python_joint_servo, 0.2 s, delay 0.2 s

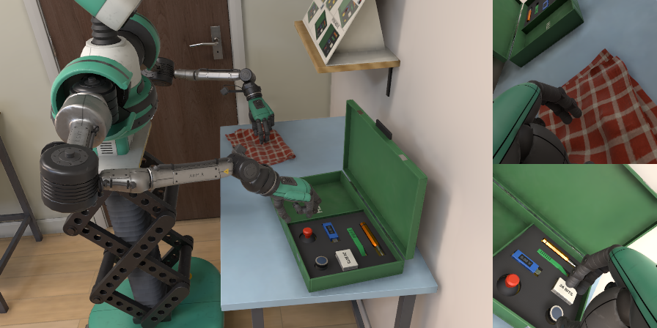R joints 87 91 -98 116 69 -33 21, 474 -349 170, 13 5 -99, 96 25 13, 35, tips 15 22 124, 23 72 126, 6 72 125, -10 40 66, -22 39 60. L joints 8 51 -13 100 84 -68 -62, 421 265 42, 2 -4 -100, -34 94 -5, 54, tips 15 -13 124, 24 -81 125, 7 -82 125, -10 -40 66, -22 -39 59. Torso joints 297. Base. Camera 363 -1170 855, 0 84 -54, 100 -4 -7
right.servo_j([1.511, 1.584, -1.707, 2.029, 1.205, -0.572, 0.360])
right.gripper.move(0.035)
right.move_thumb(0.015, 0.022, 0.124)
right.move_index(0.023, 0.072, 0.126)
right.move_middle(0.006, 0.072, 0.125)
right.move_ring(-0.010, 0.040, 0.066)
right.move_little(-0.022, 0.039, 0.060)
left.servo_j([0.142, 0.886, -0.229, 1.738, 1.469, -1.183, -1.075])
left.gripper.move(0.054)
left.move_thumb(0.015, -0.013, 0.124)
left.move_index(0.024, -0.081, 0.125)
left.move_middle(0.007, -0.082, 0.125)
left.move_ring(-0.010, -0.040, 0.066)
left.move_little(-0.022, -0.039, 0.059)
torso.move(0.297)
base.move(0.000, 0.000, 0.000)

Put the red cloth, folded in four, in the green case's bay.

right.move_index(0.023, 0.072, 0.125)
right.move_ring(-0.010, 0.040, 0.067)
left.servo_j([0.157, 0.852, -0.260, 1.671, 1.459, -1.173, -1.133])
left.move_thumb(0.015, -0.012, 0.125)
left.move_little(-0.021, -0.039, 0.058)
